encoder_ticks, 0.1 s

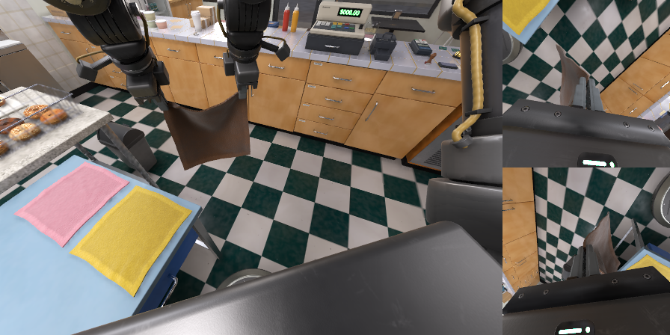R joints 133 12 -114 97 -69 19 85, 579 -108 1179, 37 -1 -93, -93 3 -37, 3. L joints 134 13 -115 98 -67 18 83, 580 108 1176, 37 -1 -93, 93 -3 37, 4. Torso joints 733. Base. Head -14 52. Camera 124 -19 1422, 60 -15 -78, -25 -97 0
3566,2187,757,3152,1258,2259,3021,3,3569,2191,743,3161,1284,2257,2991,4,733,0,0,2048,1885,2636

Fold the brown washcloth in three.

3567,2188,757,3155,1259,2259,3021,0,3570,2191,744,3163,1283,2257,2994,0,733,0,0,2133,1885,2636
